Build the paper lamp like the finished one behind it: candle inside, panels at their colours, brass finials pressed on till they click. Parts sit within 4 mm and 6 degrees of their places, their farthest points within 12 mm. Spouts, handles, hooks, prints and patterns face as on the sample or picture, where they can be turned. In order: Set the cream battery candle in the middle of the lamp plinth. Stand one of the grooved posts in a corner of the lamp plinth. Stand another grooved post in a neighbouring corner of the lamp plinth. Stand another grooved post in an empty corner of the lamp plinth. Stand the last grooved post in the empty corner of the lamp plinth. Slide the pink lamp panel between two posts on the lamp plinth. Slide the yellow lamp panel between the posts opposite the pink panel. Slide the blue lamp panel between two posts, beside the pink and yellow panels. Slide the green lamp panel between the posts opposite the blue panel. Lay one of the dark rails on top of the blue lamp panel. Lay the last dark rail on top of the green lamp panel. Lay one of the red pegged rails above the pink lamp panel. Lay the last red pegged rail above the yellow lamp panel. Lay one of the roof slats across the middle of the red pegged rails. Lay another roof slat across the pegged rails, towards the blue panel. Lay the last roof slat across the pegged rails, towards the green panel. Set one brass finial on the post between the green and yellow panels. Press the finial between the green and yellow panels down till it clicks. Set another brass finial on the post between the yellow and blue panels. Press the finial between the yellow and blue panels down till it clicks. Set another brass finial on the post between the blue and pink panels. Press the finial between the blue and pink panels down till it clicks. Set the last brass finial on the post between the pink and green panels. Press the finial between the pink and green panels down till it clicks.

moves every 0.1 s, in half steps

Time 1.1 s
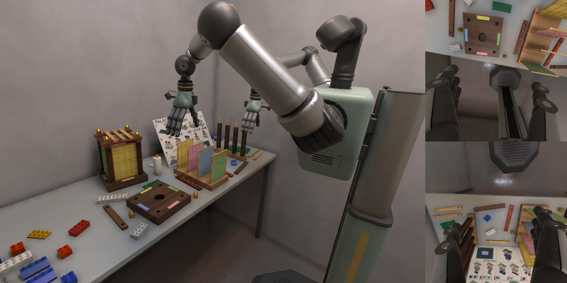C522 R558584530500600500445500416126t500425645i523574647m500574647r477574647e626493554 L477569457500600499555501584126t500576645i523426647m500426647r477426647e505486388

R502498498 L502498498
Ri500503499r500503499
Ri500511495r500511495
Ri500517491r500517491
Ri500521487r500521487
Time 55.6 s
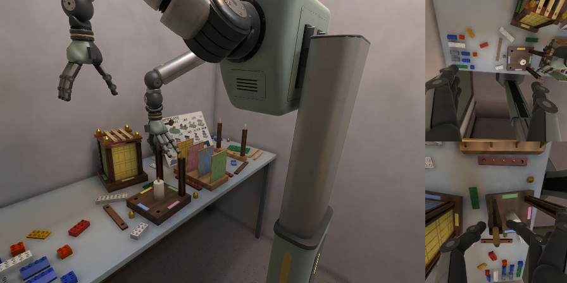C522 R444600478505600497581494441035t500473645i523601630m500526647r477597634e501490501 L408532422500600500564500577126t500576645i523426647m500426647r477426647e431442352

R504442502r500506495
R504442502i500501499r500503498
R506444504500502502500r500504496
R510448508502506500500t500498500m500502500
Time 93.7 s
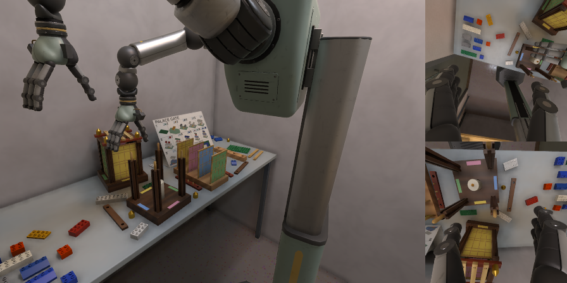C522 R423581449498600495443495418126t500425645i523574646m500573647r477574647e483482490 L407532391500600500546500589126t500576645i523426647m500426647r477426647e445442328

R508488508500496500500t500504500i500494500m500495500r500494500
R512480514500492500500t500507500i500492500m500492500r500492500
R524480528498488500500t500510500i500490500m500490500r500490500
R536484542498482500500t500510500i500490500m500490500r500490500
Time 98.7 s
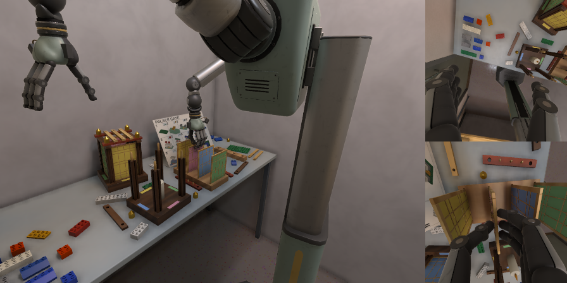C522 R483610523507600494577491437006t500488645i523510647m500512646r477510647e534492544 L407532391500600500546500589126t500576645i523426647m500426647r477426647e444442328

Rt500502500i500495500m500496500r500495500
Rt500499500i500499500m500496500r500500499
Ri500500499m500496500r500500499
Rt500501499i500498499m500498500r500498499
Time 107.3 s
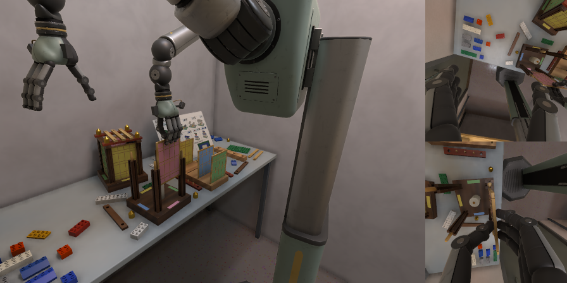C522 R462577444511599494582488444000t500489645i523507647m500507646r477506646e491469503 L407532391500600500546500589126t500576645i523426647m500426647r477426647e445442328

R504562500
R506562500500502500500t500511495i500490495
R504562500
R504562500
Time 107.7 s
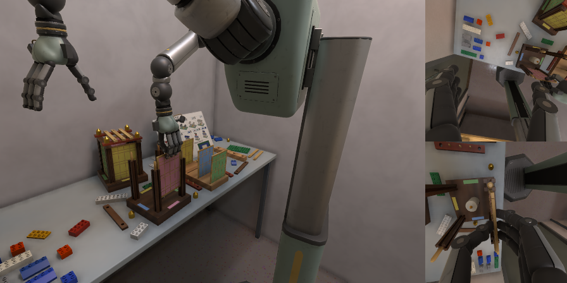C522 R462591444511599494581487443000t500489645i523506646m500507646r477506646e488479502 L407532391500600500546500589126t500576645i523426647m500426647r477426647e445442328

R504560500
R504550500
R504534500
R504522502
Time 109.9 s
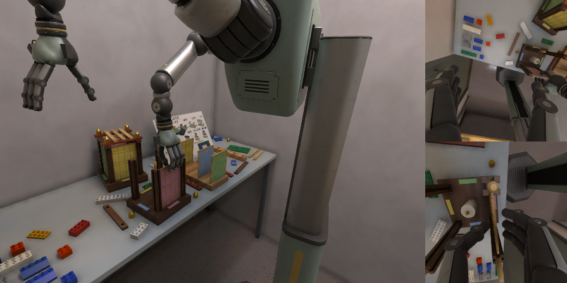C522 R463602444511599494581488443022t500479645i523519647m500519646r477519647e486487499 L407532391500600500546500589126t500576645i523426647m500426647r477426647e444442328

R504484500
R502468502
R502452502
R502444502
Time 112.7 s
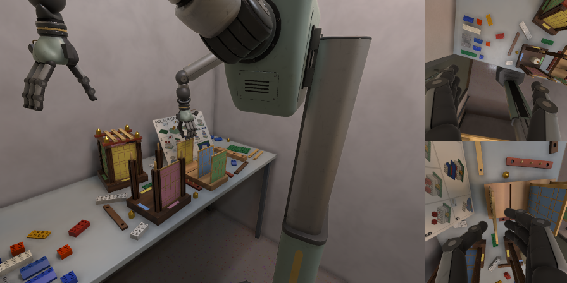C522 R468603537506600494577491437030t500475645i523523647m500523646r477523647e525488540 L407532391500600500546500589126t500576645i523426647m500426647r477426647e445442328

R502498498500500500500
hold
R502500498
R502512496500502500500
R504524494t500502500i500498500m500498500r500498500
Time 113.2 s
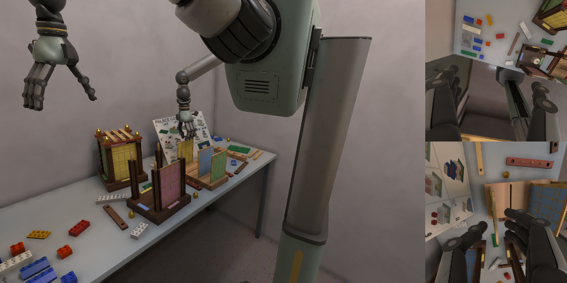C522 R468604537507600494577491437030t500475645i523523647m500523646r477523647e525489540 L407532391500600500546500589126t500576645i523426647m500426647r477426647e445442328

R504530496t500506500i500494500m500495500r500495500
R504530498r500495500
R504518500t500505500i500495500m500495500r500495500
Rt500503499i500498499m500499500r500498500
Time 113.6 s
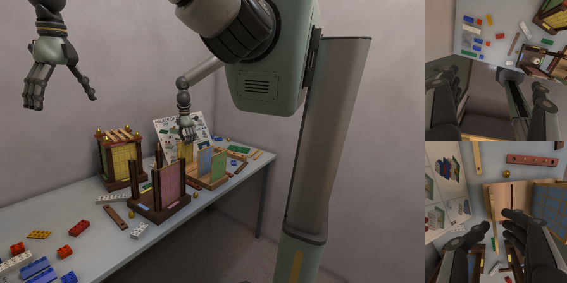C522 R468610536507600494577491437020t500480645i523518647m500518647r477518647e523493539 L407532391500600500546500589126t500576645i523426647m500426647r477426647e445442328

R502498498t500507498i500496499m500497499r500496499
R502498498t500503500i500497500m500498500r500497500
Rt500504500i500496500m500496500r500495500
Rt500503501i500496501m500496501
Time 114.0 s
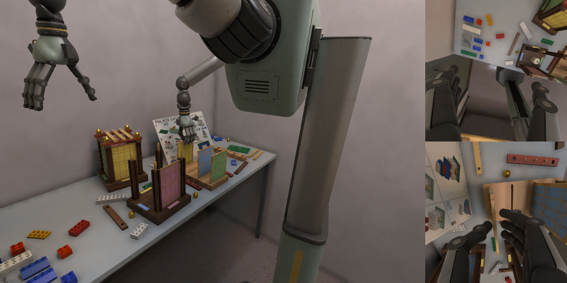C522 R468610536507600494577491437013t500484644i523514646m500516646r477515647e523493539 L407532391500600500546500589126t500576645i523426647m500426647r477426647e445442328

Rt500504500i500495500m500496500r500495500
Rt500504500i500495500m500495500r500495500
Rt500505500i500494500m500495500r500495500
Ri500495500m500495500r500495500
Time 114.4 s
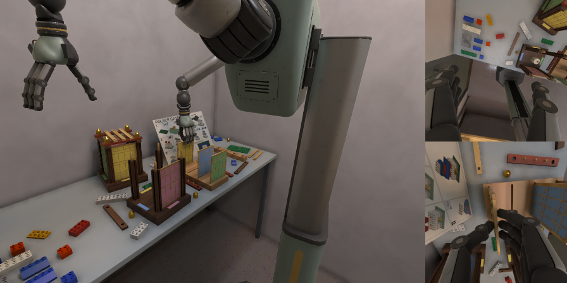C522 R468610536507600494577491437004t500488645i523509647m500511647r477509647e523493539 L407532391500600500546500589126t500576645i523426647m500426647r477426647e445442328

Rt500499500i500498500m500495500r500497500
Rt500501499i500498499m500499499r500499499
Rt500507497i500496498m500498499r500497498
Rt500512495i500494498m500497498r500495498
Rt500514494i500493497m500495498r500494498
R502496498r500493497
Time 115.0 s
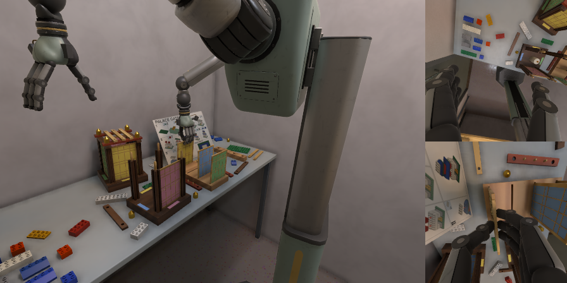C522 R468610536507600494577491437001t500490645i523507647m500508646r477508647e523493539 L407532391500600500546500589126t500576645i523426647m500426647r477426647e445442328

R502488498m500494498
R502480500
R502470500
R502464500
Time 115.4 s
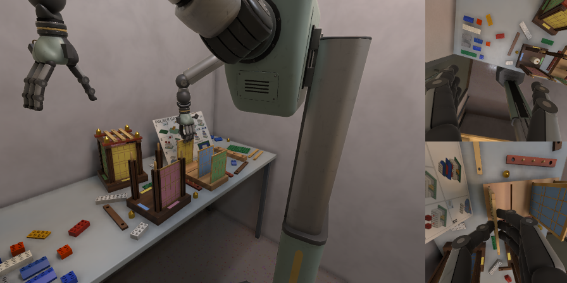C522 R468606536507600494577491437000t500490645i523507647m500508647r477508646e524491540 L407532391500600500546500589126t500576645i523426647m500426647r477426647e445442328

R502466500
R502476498
R502486498
R502494500
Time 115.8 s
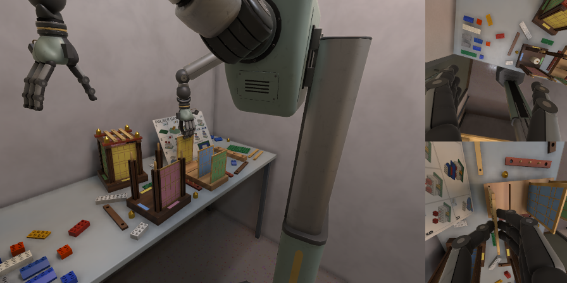C522 R468601536506600494577491437000t500490645i523507647m500508647r477508646e526488541 L407532391500600500546500589126t500576645i523426647m500426647r477426647e445442328

hold
hold
hold
hold
R502498496
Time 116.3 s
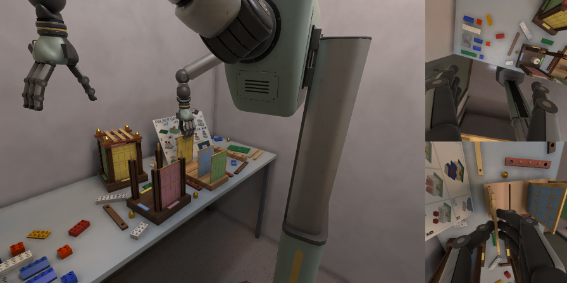C522 R468601536507600494577491436000t500490645i523507647m500508647r477508646e526488541 L407532391500600500546500589126t500576645i523426647m500426647r477426647e445442328

hold
hold
hold
R502486492
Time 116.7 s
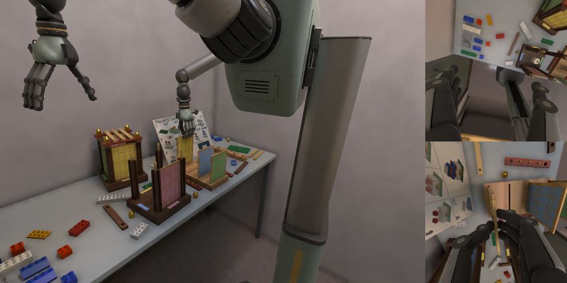C522 R468601536507600494577491436000t500490645i523507647m500508647r477508646e526488541 L407532391500600500546500589126t500576645i523426647m500426647r477426647e445442328

R502470482
R504450464
R506434450
R506424436500498500500
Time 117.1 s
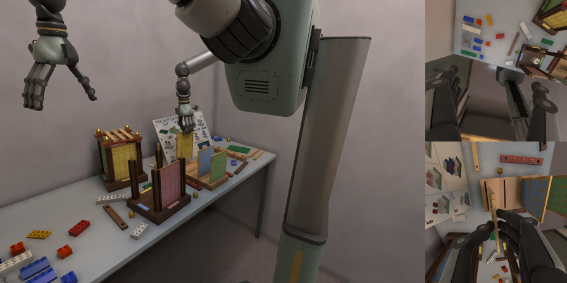C522 R468591529506600494577491436000t500490645i523507647m500508647r477508646e528483542 L407532391500600500546500589126t500576645i523426647m500426647r477426647e445442328

R505422428
R503420424500498500500
R501420424500496500500
R499422422e478448478
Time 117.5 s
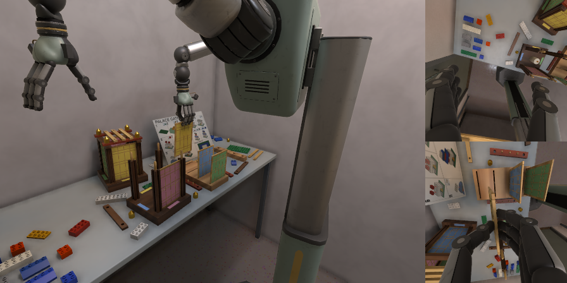C522 R469574513506600495578492438000t500490645i523507647m500508647r477508646e528475541 L407532391500600500546500589126t500576645i523426647m500426647r477426647e445442328

R497426422500498498500e470440470
R491426420e466444466
R485432422500498500500e464440458
R475438422e458446452
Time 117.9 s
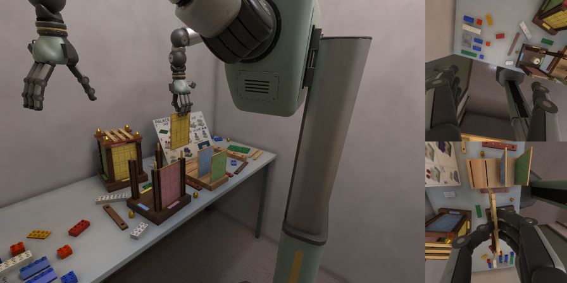C522 R466559496506600496579492439000t500490645i523507647m500508647r477508646e522462534 L407532391500600500546500589126t500576645i523426647m500426647r477426647e445442328

R467442422498498500500e452460448
R461450426498498498500e450462442
R456458430500498498500e450458432
R444462430500498500500e445470428
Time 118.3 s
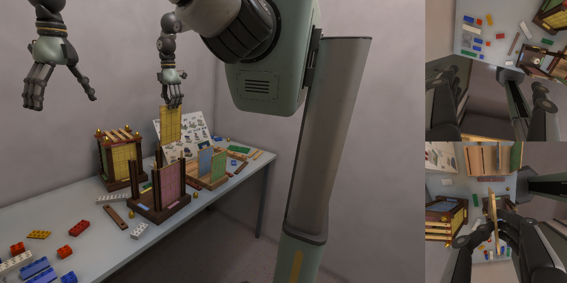C522 R457548480507600496579491440000t500490645i523507647m500508647r477508646e512452521 L407532391500600500546500589126t500576645i523426647m500426647r477426647e444442328

R437466428e443486428
R440476432500498500500e446496430
R448488442e452502434
R462502456
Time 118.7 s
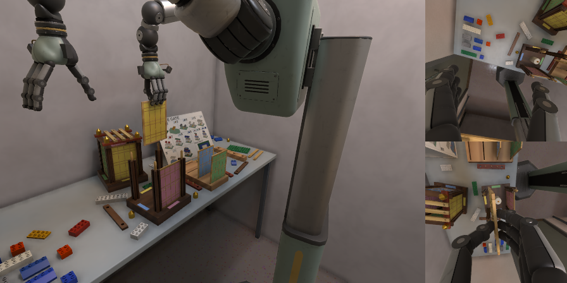C522 R444543465508600496580492441000t500490645i523507647m500508647r477508646e500450506 L407532391500600500546500589126t500576645i523426647m500426647r477426647e445442328

R474512470498498502500
R486520484
R494522492
R500514498
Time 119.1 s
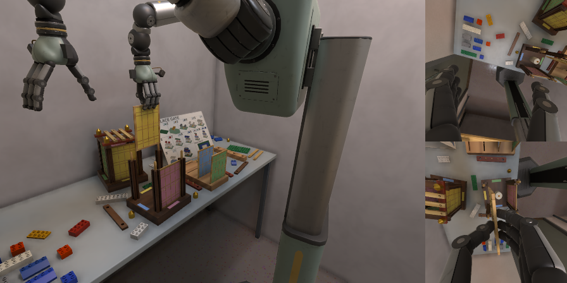C522 R439547461507600495581491442000t500490645i523507647m500508647r477508646e496453501 L407532391500600500546500589126t500576645i523426647m500426647r477426647e445442328

hold
R504498500
hold
hold
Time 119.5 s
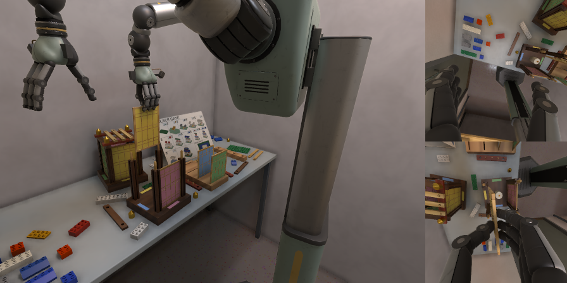C522 R439548460507600495581492442000t500490645i523507647m500508647r477508646e495453501 L407532391500600500546500589126t500576645i523426647m500426647r477426647e445442328

hold
R504498504
hold
R504498504
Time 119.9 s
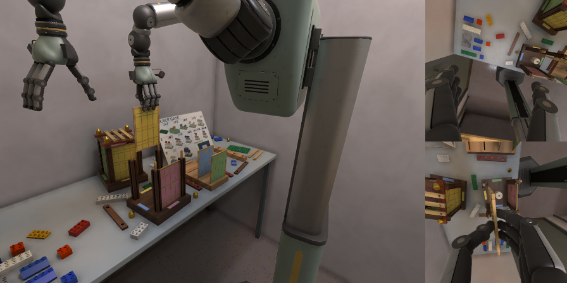C522 R439548461507600495581492442000t500490645i523507647m500508647r477508646e496453501 L407532391500600500546500589126t500576645i523426647m500426647r477426647e445442328

hold
hold
hold
R494500506500500498500
R484500512498500496500
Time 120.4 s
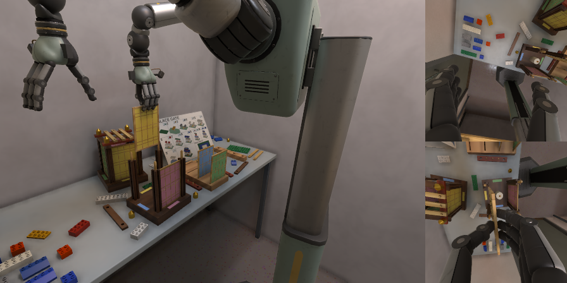C522 R437548462508600495581491442000t500490645i523507647m500508647r477508646e495453501 L407532391500600500546500589126t500576645i523426647m500426647r477426647e445442328

R480500514496502496500
R482502514496502496500
R490510510
R500516504
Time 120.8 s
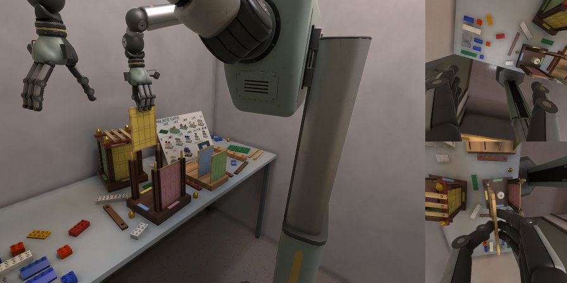C522 R434549464510599493580487441000t500490645i523507647m500508647r477508646e493456498 L407532391500600500546500589126t500576645i523426647m500426647r477426647e445442328

R504518500
R504520500
R504520500
R504518502
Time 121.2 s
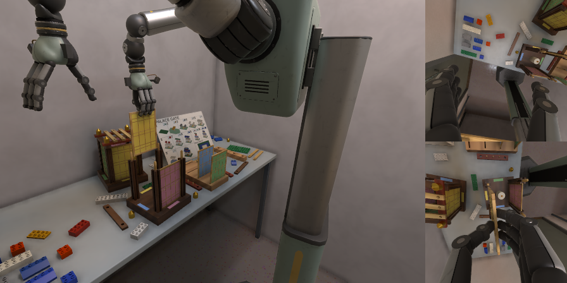C522 R434554464510599493580488441000t500490645i523507647m500508647r477508646e492458499 L407532391500600500546500589126t500576645i523426647m500426647r477426647e445442328

R504512502
hold
R504498500
hold
hold
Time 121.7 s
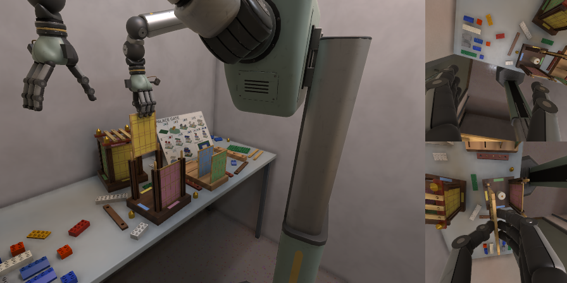C522 R434555464510599493580488441000t500490645i523507647m500508647r477508646e492459499 L407532391500600500546500589126t500576645i523426647m500426647r477426647e445442328

hold
R504502500
R504506500
R504508500
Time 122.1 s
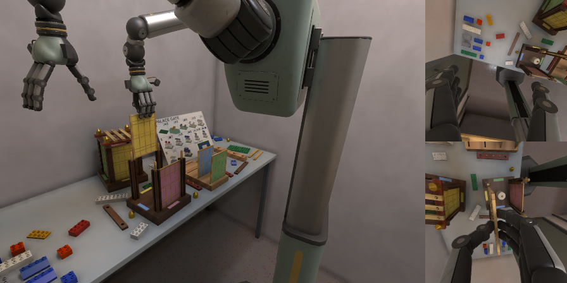C522 R434556464510599493580488441000t500490645i523507647m500508647r477508646e492460499 L407532391500600500546500589126t500576645i523426647m500426647r477426647e445442328

R504508502
R504510502
R504508502
R504504500
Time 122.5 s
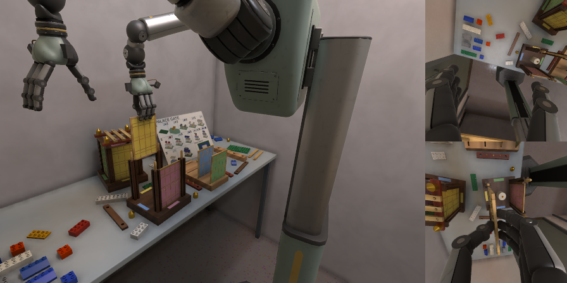C522 R434558464510599493580488441000t500490645i523507647m500508647r477508646e491461499 L407532391500600500546500589126t500576645i523426647m500426647r477426647e445442328

hold
hold
hold
R504512502
R504528502
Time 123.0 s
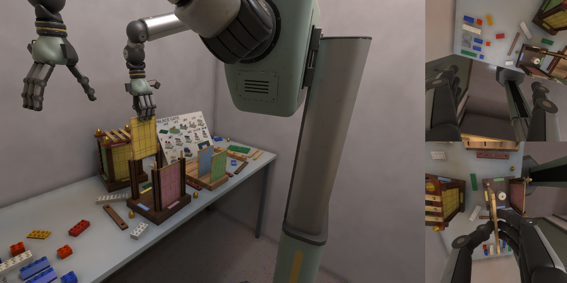C522 R434559464510599493580488441000t500490645i523507647m500508647r477508646e491462499 L407532391500600500546500589126t500576645i523426647m500426647r477426647e445442328

R504546502498500500500
R502556502
R504562502
R504562500500498500500
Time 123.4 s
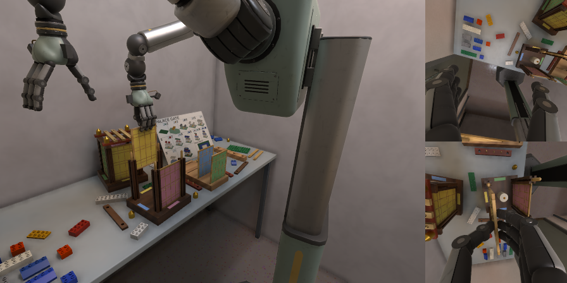C522 R434571464511599492580487442000t500490645i523507647m500508647r477508646e489469500 L407532391500600500546500589126t500576645i523426647m500426647r477426647e445442328

R504562500e486538486
R504562502e488538488
R506564500m500494497r500494498e488544488
R504562502e490544490
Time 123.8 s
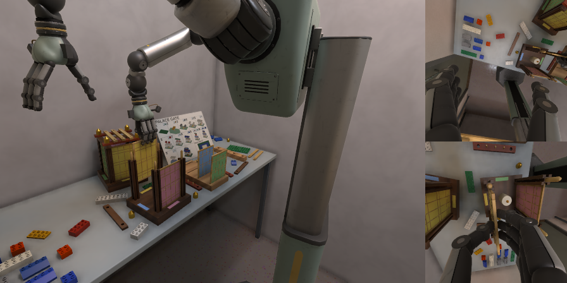C522 R434585464511599493581487442000t500490645i523507647m500508646r477508647e486478498 L407532391500600500546500589126t500576645i523426647m500426647r477426647e445442328

R504562502498500500500
R504560502
R504548500
R504534500
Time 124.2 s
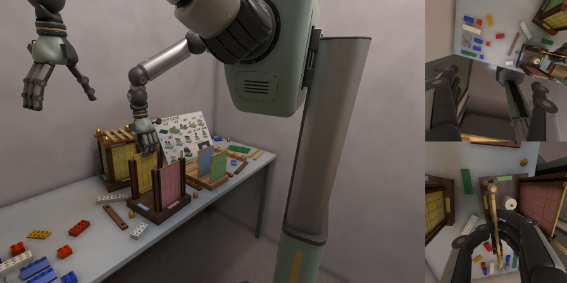C522 R434598464512599492581486443000t500490645i523507647m500508646r477508647e485487496 L407532391500600500546500589126t500576645i523426647m500426647r477426647e445442328

R504522502
R504516502
hold
R504500500
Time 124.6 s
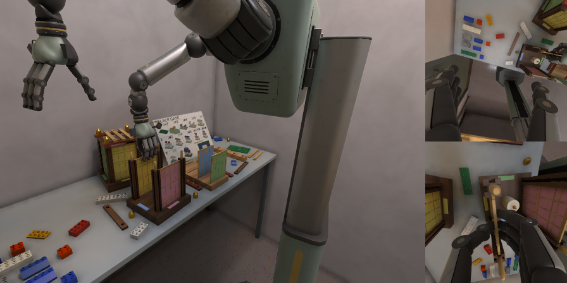C522 R434602465511599492581486443000t500490645i523507647m500508646r477508647e485489495 L407532391500600500546500589126t500576645i523426647m500426647r477426647e445442328

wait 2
Rt500509496i500495498m500495498r500495498
Rt500503499i500498499m500498499r500498499
Rt500499500i500501500m500501500r500501500
hold
Rt500499500i500501500m500501500r500501500
Ri500501500m500501500r500501500
Rt500497500i500503500m500503500r500503500
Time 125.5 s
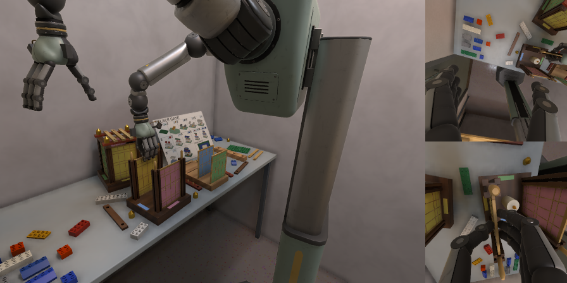C522 R434602464511599492581486443004t500488645i523509647m500510647r477510647e485489495 L407532391500600500546500589126t500576645i523426647m500426647r477426647e445442328

Rt500492500i500508500m500506500r500507500
Rt500489500i500510500m500509500r500509500
Rt500493500
hold
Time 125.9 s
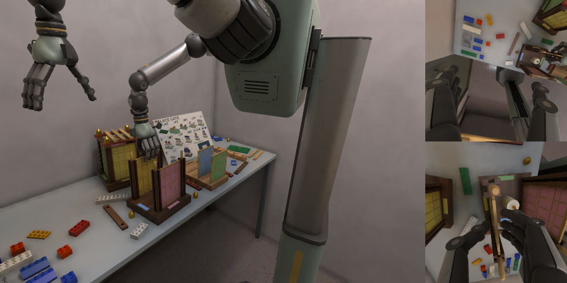C522 R434602464511599492581486443020t500480645i523518647m500517646r477518647e485489495 L407532391500600500546500589126t500576645i523426647m500426647r477426647e445442328

hold
R502496502
R502482502
R502466500
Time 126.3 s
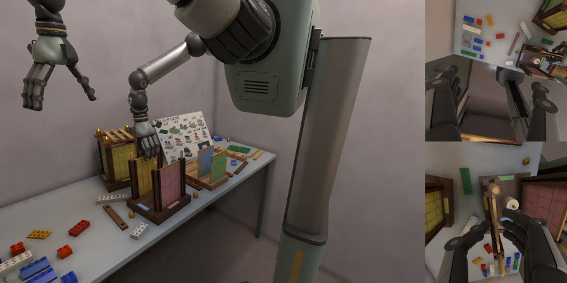C522 R434600464511599492581486443022t500479645i523520647m500519647r477519647e485488496 L407532391500600500546500589126t500576645i523426647m500426647r477426647e445442328

R504452502
R506444502
R504440502
R508442504t500499500i500501500m500502500r500502500
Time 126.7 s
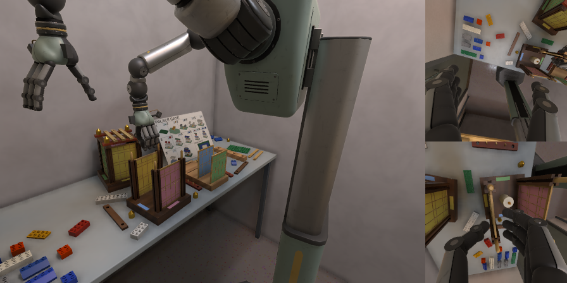C522 R434588465511599492581486443022t500479645i523520647m500519647r477519647e486481498 L407532391500600500546500589126t500576645i523426647m500426647r477426647e445442328

R516450510t500496500i500504500m500504500r500504500
R524458518m500504500
R536470528500502502500e522470534
R548480536e528472542
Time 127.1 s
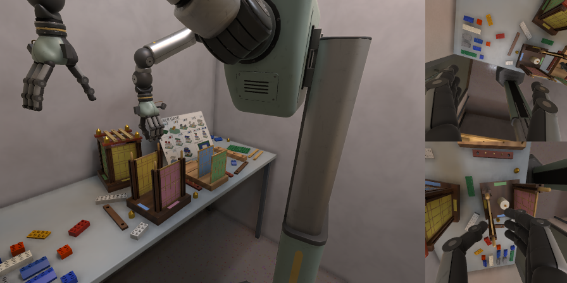C522 R440580469510599492580487442030t500475645i523523647m500523647r477523647e490474505 L407532391500600500546500589126t500576645i523426647m500426647r477426647e445442328

R562490548502502502500e538484558
R574502555e544496564
R584514563500502500500e555500572
R588524565500504502500
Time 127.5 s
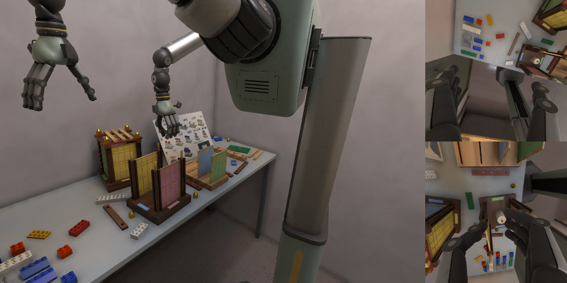C522 R456582481509599492579488440030t500475645i523523647m500523647r477523647e501471519 L407532391500600500546500589126t500576645i523426647m500426647r477426647e445442328

R588530565502504502500
R586532563
R586534563502502500500
R584536561502504502500e576540559
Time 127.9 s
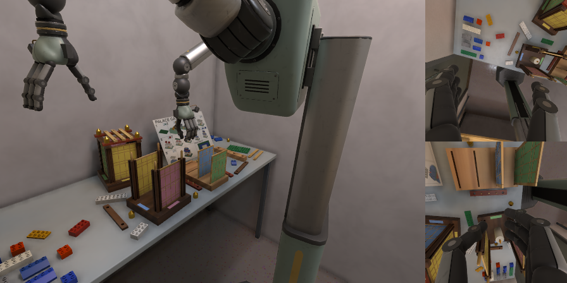C522 R474589495508599494578490438030t500475645i523523647m500523647r477523647e516474533 L407532391500600500546500589126t500576645i523426647m500426647r477426647e444442328

R584538563e588558561
R584538563502502502500e594560555
R576536559e588546543
R566536550502502500500e568534528
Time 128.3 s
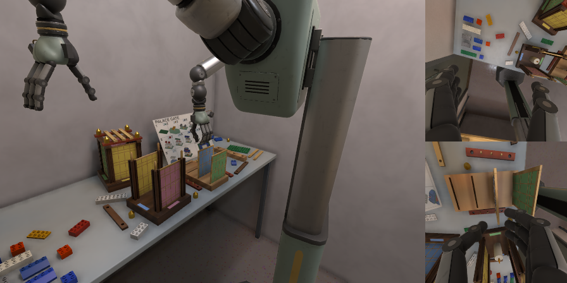C522 R491598508506600494577491437030t500475645i523523647m500523647r477523647e536485545 L407532391500600500546500589126t500576645i523426647m500426647r477426647e445442328

R548530532e548528516 Le496500504
R528520518e532526508
R514512508
hold
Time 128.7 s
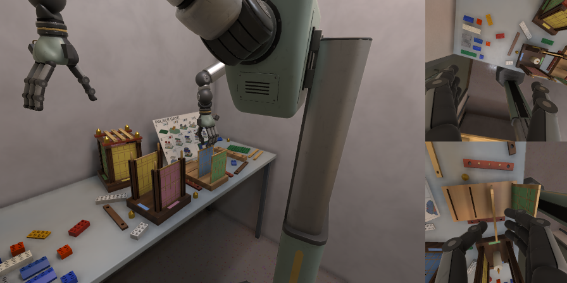C522 R497602511507600494577491437030t500475645i523523647m500523647r477523647e544490548 L407532391500600500546500589126t500576645i523426647m500426647r477426647e445443328

hold
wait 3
R500498498
hold
R500498498
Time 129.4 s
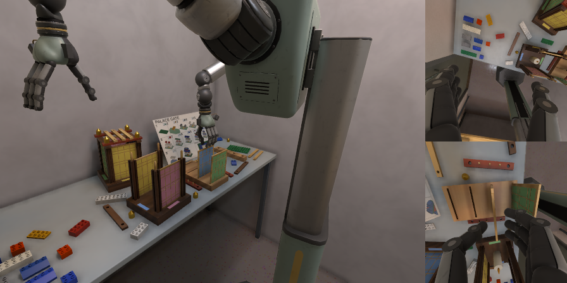C522 R497602511507600494577491437030t500475645i523523647m500523647r477523647e544490548 L407532391500600500546500589126t500576645i523426647m500426647r477426647e445443328

hold
hold
R502500498
R502504498
R504512500
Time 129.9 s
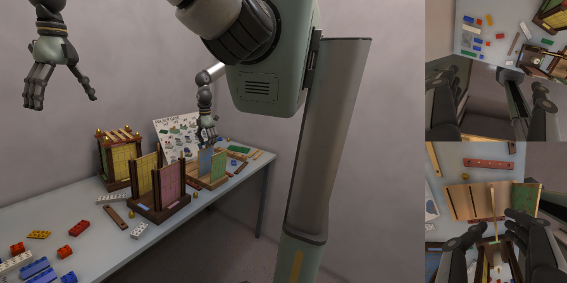C522 R496603511507600494577491437030t500475645i523523647m500523647r477523647e544491548 L407532391500600500546500589126t500576645i523426647m500426647r477426647e445443328

R506520502500502500500
R508528502
R506530500t500504500i500495500m500497500r500495500
R502524498500500502500t500505500i500494500m500495500r500494500
